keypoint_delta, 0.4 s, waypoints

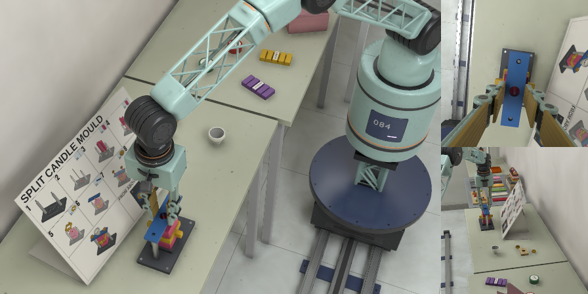R -146 1272 874, 0 100 1, -93 0 37, 37. Base. Camera 1419, 0 76 65, 100 0 0

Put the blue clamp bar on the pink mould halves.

R500510500492499503508499497 B500500500
